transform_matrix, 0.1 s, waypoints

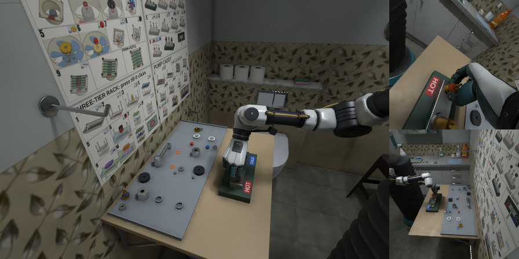R 398 -340 83, 0 -1 -100, 35 94 -1, 21, tips 14 27 124, 24 63 125, 6 63 126, -10 40 66, -21 39 59. Base. Camera 497 195 638, 9 -83 -55, -100 -8 -3
matrix: -0.937 0.350 -0.001 0.398 0.350 0.937 -0.005 -0.340 -0.001 -0.005 -1.000 0.083; gripper: 0.021; thumb: 0.014 0.027 0.124; index: 0.024 0.063 0.125; middle: 0.006 0.063 0.126; ring: -0.010 0.040 0.066; little: -0.021 0.039 0.059
base: 0.000 0.000 0.000

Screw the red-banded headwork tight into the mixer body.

matrix: -0.701 0.713 0.005 0.397 0.713 0.701 0.002 -0.340 -0.002 0.005 -1.000 0.083; gripper: 0.004; thumb: 0.019 0.061 0.111; index: 0.022 0.047 0.120; middle: 0.005 0.047 0.117; ring: -0.010 0.040 0.063; little: -0.021 0.039 0.057
base: 0.000 0.001 0.000
